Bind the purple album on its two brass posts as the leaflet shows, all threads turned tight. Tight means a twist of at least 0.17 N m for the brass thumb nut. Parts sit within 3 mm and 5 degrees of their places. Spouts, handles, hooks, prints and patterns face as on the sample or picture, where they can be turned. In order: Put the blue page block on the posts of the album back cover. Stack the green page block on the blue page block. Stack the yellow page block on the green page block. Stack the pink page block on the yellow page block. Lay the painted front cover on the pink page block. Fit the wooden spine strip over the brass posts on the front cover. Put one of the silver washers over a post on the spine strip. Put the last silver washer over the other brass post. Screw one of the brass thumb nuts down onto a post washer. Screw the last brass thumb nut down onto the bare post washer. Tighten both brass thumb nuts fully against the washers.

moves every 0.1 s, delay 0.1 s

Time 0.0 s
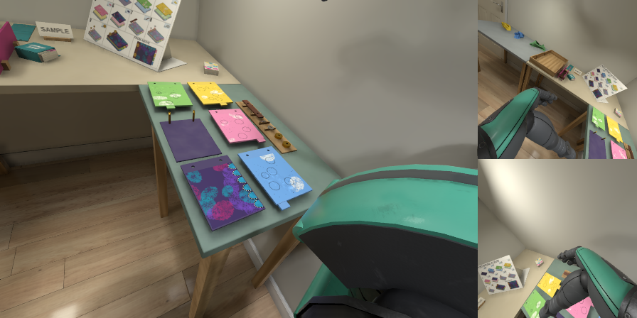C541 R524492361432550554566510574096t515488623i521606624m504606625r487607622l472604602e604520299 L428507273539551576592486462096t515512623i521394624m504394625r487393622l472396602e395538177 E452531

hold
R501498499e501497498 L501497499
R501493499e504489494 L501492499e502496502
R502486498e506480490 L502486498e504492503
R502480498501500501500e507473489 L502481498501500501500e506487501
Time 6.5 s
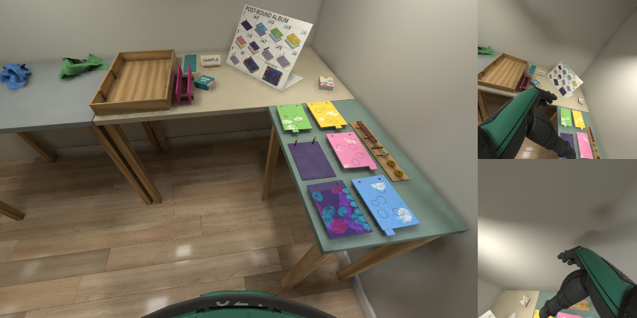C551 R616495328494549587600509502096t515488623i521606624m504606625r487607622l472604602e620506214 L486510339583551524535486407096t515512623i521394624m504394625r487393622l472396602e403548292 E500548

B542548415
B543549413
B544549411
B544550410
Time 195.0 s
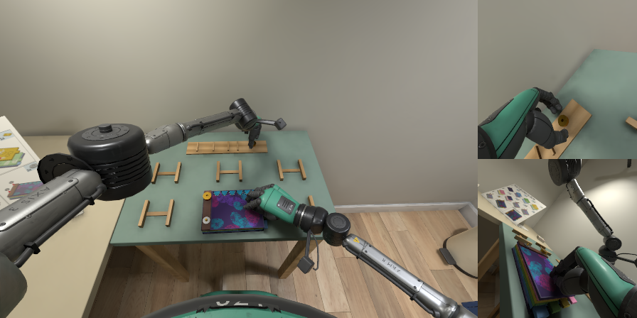C551 R509634313445575535436434539000t514549621i523553627m503552626r487547622l473549609e602591226 L515636381500600500472500404039t515481625i524427625m507427625r490460566l479461560e455562296 E500548

hold
L500502501
Lt501499500
Lt501496500i500502500m500503500
Lt501494500i500505500m500505500
Lm500505500
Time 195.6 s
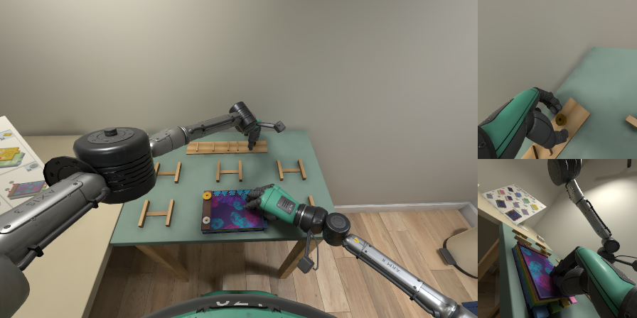C551 R509634313445575535436434539000t514549621i523553626m503553626r487547622l473549609e602591226 L515637381500600500472500404037t515480625i524427625m507428625r490460566l479461560e455562296 E500548

Lt500494500i500505500m500506500
Lt500494500i500505500m500506500
Lt500494500i500505500m500506500
Lt500493500i500505500m500506500
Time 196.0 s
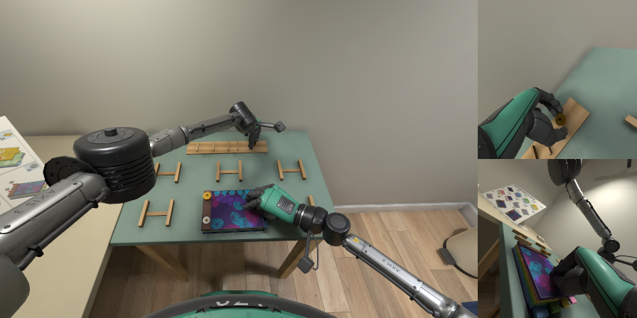C551 R509634313445575535436434539000t514549621i523553626m503553626r487547622l473549609e602591226 L515637381500600500472500404025t515475625i524434625m507435626r490460566l479461560e455562296 E500548

Lt500493499i500505500m500506500
Lt500492499i500505500m500506500
Lt500496499i500501500m499502499
Lt501491498i499503499m499503498r500500499l500500499
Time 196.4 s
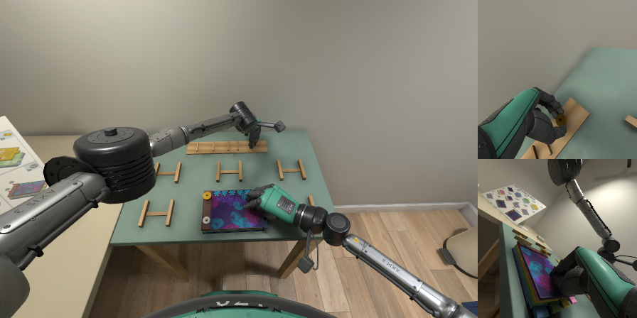C551 R509634313445575535436434539000t514549621i523553626m503553626r487547622l473549609e602591226 L515637381500600500472500404018t515472625i524438626m507440626r490460566l479461560e455562296 E500548

Lt501485496i499505498m499505497r500500497l500500497
Lt502482495i499507498m500507497
Lr500500497
Li498508497m500507497r500500497l501500498
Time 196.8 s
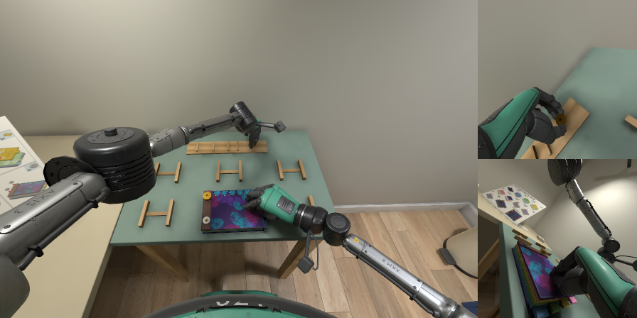C551 R509634313445575535436434539000t514549621i523553626m503553626r487547622l473549609e602591226 L515637381500600500472500404016t515470625i524438626m506441625r490460563l479461557e455562296 E500548

Ll501499498
Lr500500497l501499498
Lr500500497l500500498
hold
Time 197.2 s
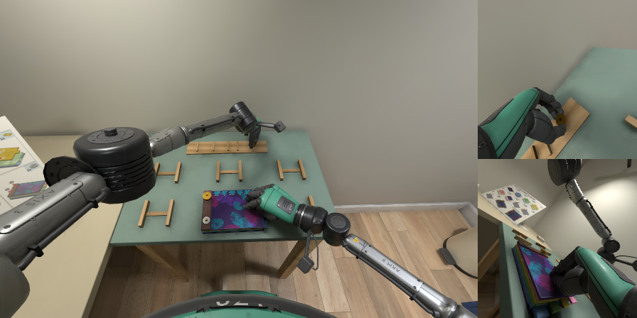C551 R509634313445575535436434539000t514549621i523553626m503553626r487547622l473549609e602591226 L515637381500600500472500404016t515470625i523438625m506441625r490460560l479460554e455562296 E500548

L499500502i499508498r500499497l500500498
L499496502
L500487502e491491504
L500478500r499499499l500499499e486487506
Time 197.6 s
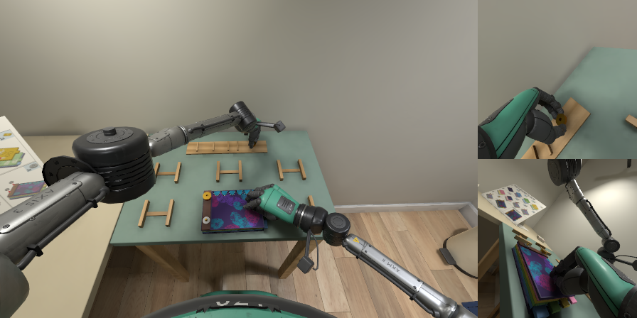C551 R509634313445575535436434539000t514549621i523553626m503552626r487547622l473549609e602591226 L515634381500600500472500404016t515470625i524438626m506441625r490459557l479460552e454561297 E500548

L497472495500499500500e477486507
L493470488500497500500e468486505
L485480473499493499500r500499499l500499499e457491502
L478492459499489499500e452495498
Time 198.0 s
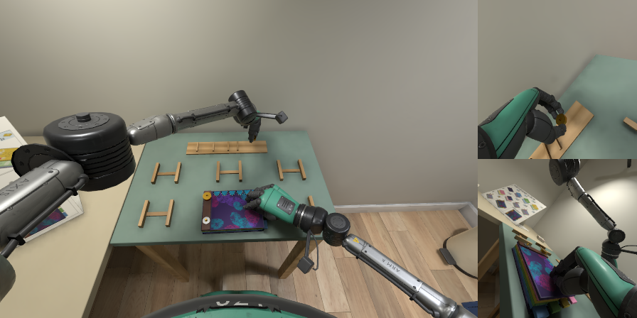C551 R508634313445575535436434539000t514549621i523553626m503552626r487547622l473549609e601591226 L513624377500600501475500403016t515470625i524438626m506441625r490459557l478459552e441556299 E500548

L474500451499487500500e453501493
L474501450499487500500e459503490
L474502450499487500500e464504488
L474502450499487500500e468503488
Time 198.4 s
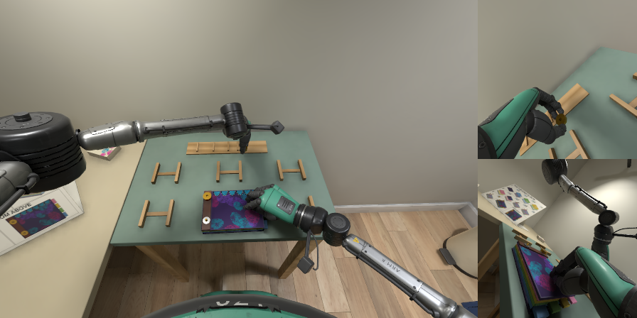C551 R509634313445575535436434539000t514549621i523553626m503552626r487547622l473549609e601591226 L501623355501600501495501400016t515470625i524438626m506441625r490458556l478458551e423557295 E500548

L474502449499487501500
L474502449499487501500
L474502450499487501500
L474502449499487500500e478505485
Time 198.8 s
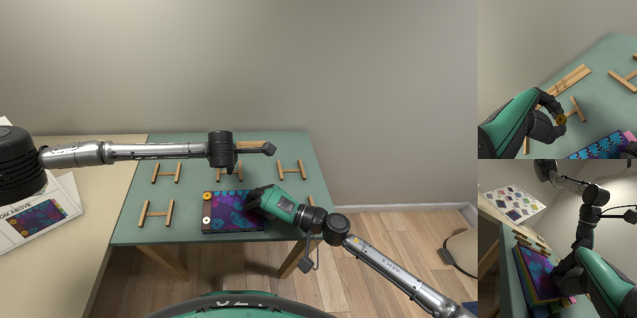C551 R509634313445575535436434539000t514549621i523553626m503552626r487547622l473549609e602591226 L490623334500600501513501401016t515470625i524438626m506441625r490458556l478458551e411559289 E500548

L474502449499487500500e479504485
L474502449499487500500e482505485
L474502450498487501500
L476503453498488501500
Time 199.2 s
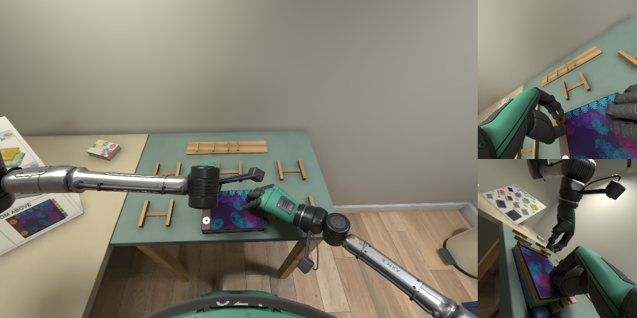C551 R509634313445575535436434539000t514549621i523553626m503553626r487547622l473549609e602591226 L480623313501600501531501405016t515470625i524438626m506441625r490458556l478458551e403561283 E500548

L481506464499490501500
L488509477499493501500
L494507490
L498504498
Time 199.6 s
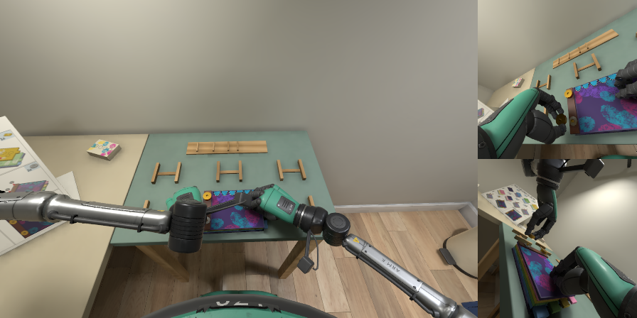C551 R509634313445575535436434539000t514549621i523553626m503552626r487547622l473549609e602591226 L474626302500600500540500408016t515470625i524438626m506441625r490458556l478458551e400564279 E500548

hold
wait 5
L500500502
hold
hold
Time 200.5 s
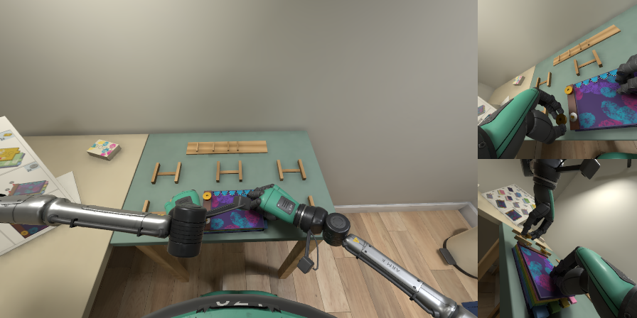C551 R509634313445575535436434539000t514549621i523553626m503552626r487547622l473549609e602591226 L474626302500600500540500408016t515470625i524438626m506441625r490458556l478458551e400564279 E500548

hold
L505501503
L510502505500500499500
L512502506e511502508
L511502505e510501508
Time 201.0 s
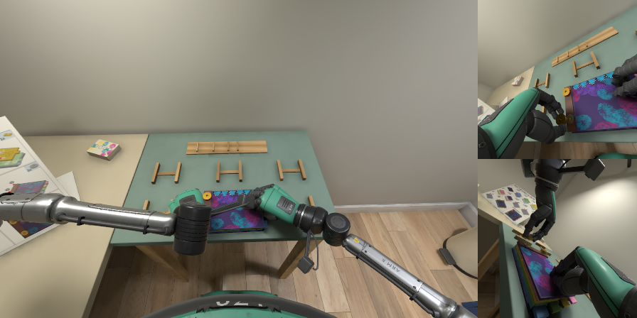C551 R509634313445575535436434539000t514549621i523553626m503553626r487547622l473549609e602591226 L477626303500600500540500408016t515470625i524438626m506441625r490458556l478458551e403565281 E500548

L507501504t501484496i498509497r500499500
hold
L500502502
L499504501
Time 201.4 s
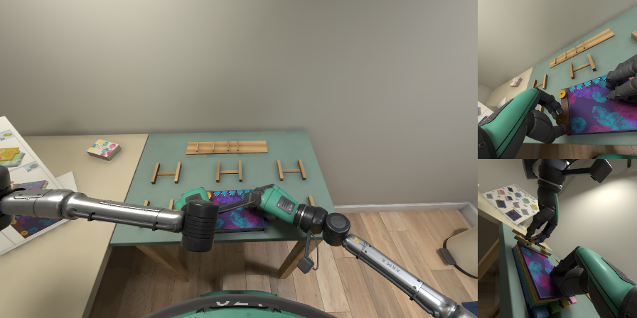C551 R509634313445575535436434539000t514549621i523553626m503552626r487547622l473549609e602591226 L479627304500600500540500408016t514470625i523438625m506441625r490457556l478458551e405565282 E500548

L499505501
L499504502
L499504502
L500504501
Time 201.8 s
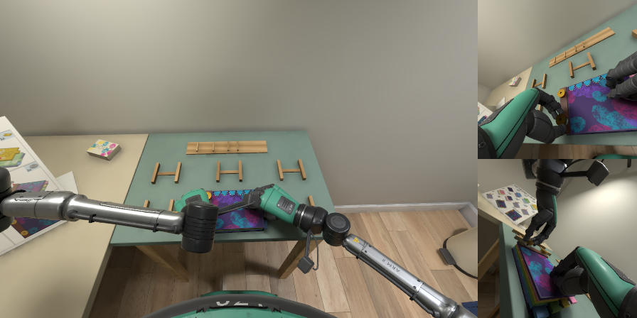C551 R509634313445575535436434539000t514549621i523553626m503553626r487547622l473549609e602591226 L478629304500600500540500408016t514470625i523438625m506441625r490457556l478458551e404566281 E500548

L500503501
hold
hold
L500501502500523500500t503482494i499510496
L500502503500546500500t503481494e466470486
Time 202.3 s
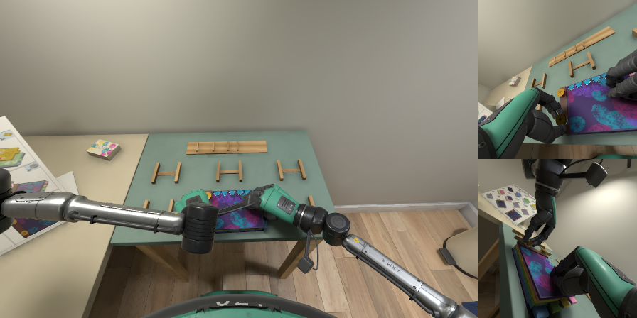C551 R509634313445575535436434539000t514549621i523553626m503553626r487547622l473549609e602591226 L479629304500600500538500408016t514470625i523438625m506440625r490457556l478458551e402564281 E500548

L500502503500557500500
L500501502500558500500i498509497e464463477
L501501502500559499500
L501502502499558499500
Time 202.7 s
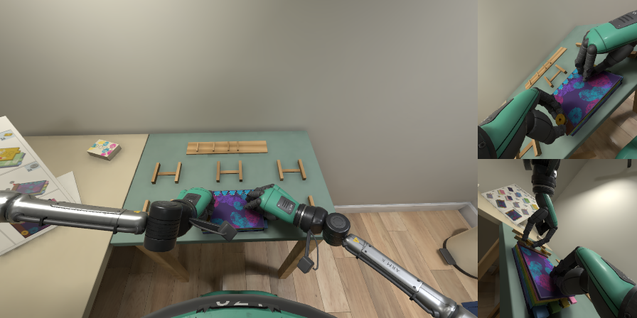C551 R509634313445575535436434539000t514549621i523553626m503552626r487547622l473549609e602591226 L479629304499600500452500412016t514471625i523439625m506441625r490457556l478458551e388550273 E500548

L501502501499553499500e494464502
L502501501499549499500
L502501501500540499500
L501501503500527499500
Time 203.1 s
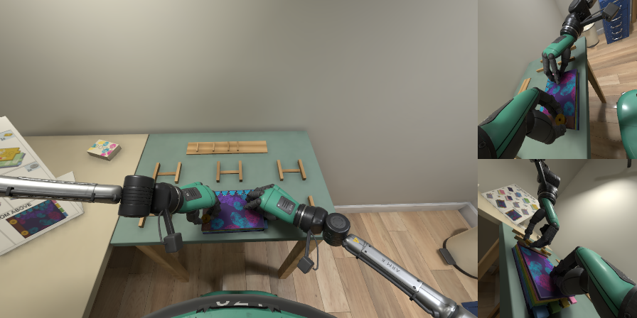C551 R509634313445575535436434539000t514549621i523553626m503552626r487547622l473549609e602591226 L480629304500600500410500457016t514471625i523439625m506441625r490457556l478458551e390533278 E500548

L500501502500517499500e525464523
L500501503500513500500e519477516
L500501503500513500500e510492508
L500501503500513500500
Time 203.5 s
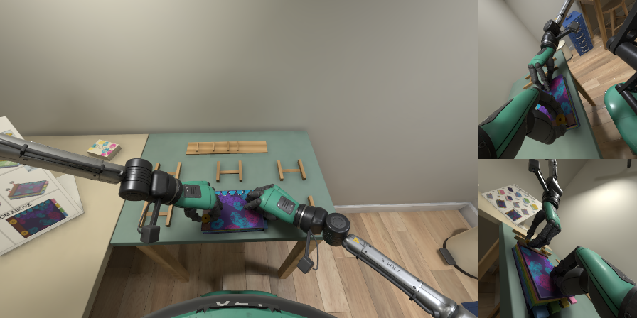C551 R509635313445575535436434539000t514549621i523553626m503553626r487547622l473549609e601591226 L479630304500600500401500483016t515471625i523439625m506442625r490457556l478458551e397524284 E500548

L500501502500513500500
L501501501500513500500
L501501502499513500500
L501502502499520500500e494529495
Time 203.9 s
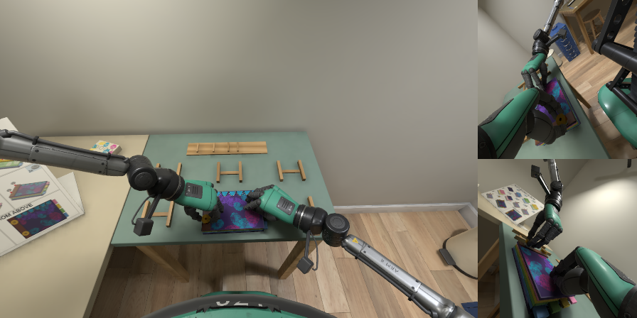C551 R509635314445575535436434539000t514549621i523553626m503553626r487547622l473549609e601592226 L480630304500600501400500499016t515471625i523438625m506442625r490457556l478458551e394531282 E500548

L501502501500536500500t500480494i499510497m500505498
L501501501500549500500
L501501501499556500500
L501501500499558500500e537512528
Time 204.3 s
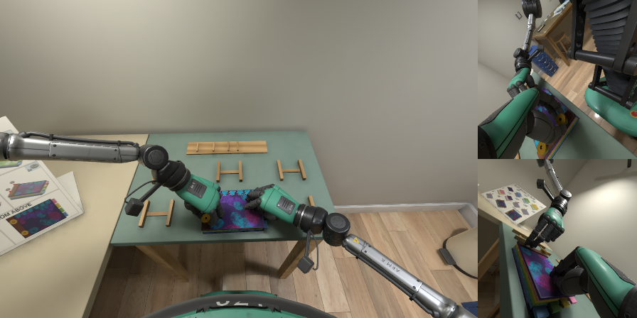C551 R509634313445575535436434539000t514549621i523553626m503552626r487547622l473549609e602591226 L480629304500600501413500550015t515470625i524438625m507441625r490457556l478458551e399541286 E500548

L501501500499559500500
L501501500500559501500e545503527
L500501500500558501500
L500501500500558501500e543497519
